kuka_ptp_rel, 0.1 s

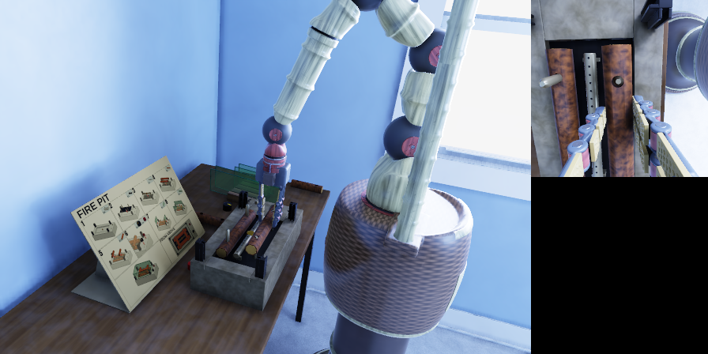R joints -20 -3 46 117 0 20 -79, 365 122 165, 0 0 -100, -99 -16 0, 33. Torso joints 284. Base. Camera -61 1087 793, 38 -82 -43, -89 -45 8

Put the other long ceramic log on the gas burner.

PTP_REL {A1 0.03, A2 1.05, A3 0.78, A4 -0.66, A5 -0.01, A6 -1.17, A7 -0.02}
GRIP(0.5)
